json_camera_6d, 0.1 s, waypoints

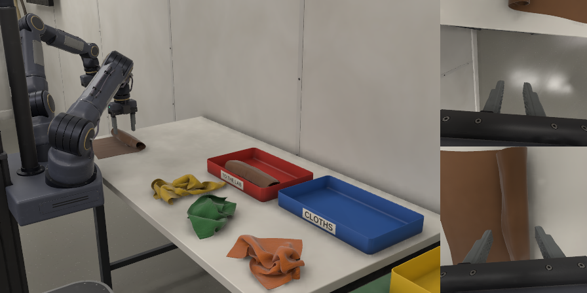R -399 -71 2178, 2 95 33, 83 -20 52, 68. L -551 -213 2358, 10 92 38, -83 29 -48, 30. Base. Camera 1504, -2 -94 -33
{"right": {"position": [-0.399, -0.071, 2.178], "rotation": [-0.554, -0.259, 0.791, 0.832, -0.199, 0.517], "gripper": 0.068}, "left": {"position": [-0.551, -0.213, 2.358], "rotation": [0.554, 0.269, -0.788, -0.827, 0.287, -0.484], "gripper": 0.030}, "base": [0.000, 0.000, 0.000]}

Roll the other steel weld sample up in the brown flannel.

{"right": {"position": [-0.399, -0.053, 2.185], "rotation": [-0.553, -0.258, 0.792, 0.833, -0.199, 0.517], "gripper": 0.068}, "left": {"position": [-0.551, -0.212, 2.358], "rotation": [0.555, 0.265, -0.789, -0.825, 0.301, -0.479], "gripper": 0.030}, "base": [-0.001, 0.000, 0.000]}
